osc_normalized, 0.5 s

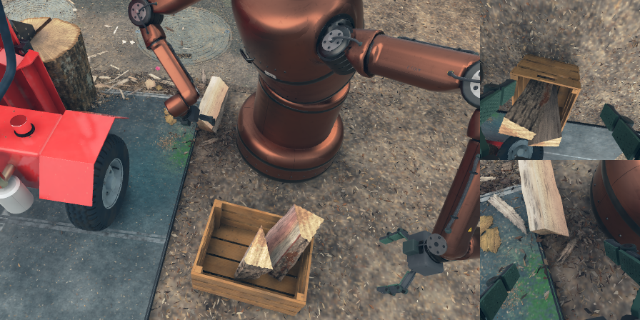R 379 -232 184, -48 -19 -85, -63 75 19, 138. L 362 707 443, 21 -29 -93, 80 60 0, 138. Camera 945 672 1416, -40 -42 -82, -79 61 7

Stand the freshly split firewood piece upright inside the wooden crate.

[-0.262, -0.275, -0.252, -0.058, 0.056, -0.021, -1.00, 0.000, 0.000, 0.000, 0.000, 0.000, 0.000, -1.00]
